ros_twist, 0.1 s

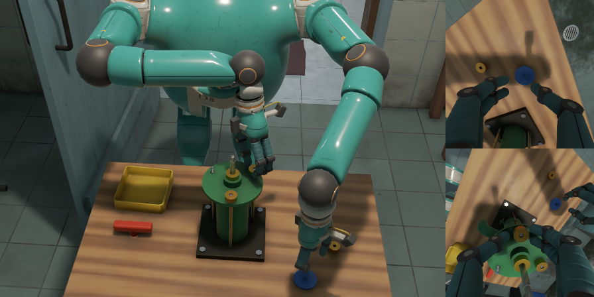R 476 60 205, 15 8 -99, 87 46 17, 33, tips 0 -25 145, 12 24 146, -12 24 146. L 639 178 84, -8 7 -99, 81 -58 -11, 35, tips 0 27 146, 12 -26 146, -12 -26 147. Base. Camera 1347 -26 1049, -74 1 -67, 3 100 -1

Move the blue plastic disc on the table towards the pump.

right_twist: {linear: {x: -0.009, y: 0.006, z: 0.016}, angular: {x: -0.06, y: -0.12, z: -2.17}}
right_gripper: {position: 0.032}
right_thumb: {thumb_x: 0.000, thumb_y: 0.000, thumb_z: 0.000}
right_index: {index_x: 0.000, index_y: 0.000, index_z: 0.000}
right_middle: {middle_x: 0.000, middle_y: 0.000, middle_z: 0.000}
left_twist: {linear: {x: 0.000, y: 0.000, z: 0.000}, angular: {x: 0.00, y: 0.00, z: 0.00}}
left_gripper: {position: 0.036}
left_thumb: {thumb_x: 0.000, thumb_y: 0.000, thumb_z: 0.000}
left_index: {index_x: 0.000, index_y: 0.000, index_z: 0.000}
left_middle: {middle_x: 0.000, middle_y: 0.000, middle_z: 0.000}
cmd_vel: {linear: {x: 0.000, y: 0.000}, angular: {z: 0.00}}
